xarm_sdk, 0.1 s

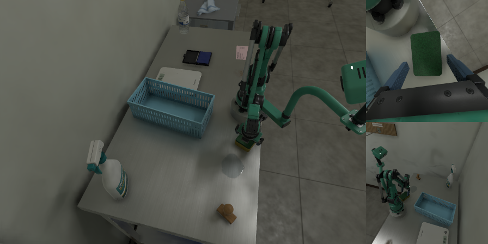R 114 130 54, -34 -23 -91, -40 91 -9, 76. Camera 534 414 763, -28 -54 -80, -86 51 -5
arm.set_servo_cartesian([113.9, 129.7, 53.9, -174.6, -23.9, -158.7])
arm.set_gripper_position(850)

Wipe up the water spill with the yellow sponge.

arm.set_servo_cartesian([109.9, 126.6, 32.9, -174.5, -23.9, -157.8])
arm.set_gripper_position(559)
